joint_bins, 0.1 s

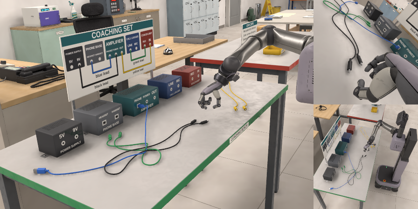R joints 102 28 71 113 67 41 -112, 434 116 46, -15 21 -97, 81 58 0, 12, tips 14 22 91, 15 57 92, 5 36 62, -8 34 56. Torso joints 675. Base. Camera -154 1301 546, 55 -76 -34, -82 -57 -6

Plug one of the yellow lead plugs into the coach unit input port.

128 128 128 128 128 128 128 41 128 128 128 128 128 128 128 128 128 128 128 128 128 121 105 128
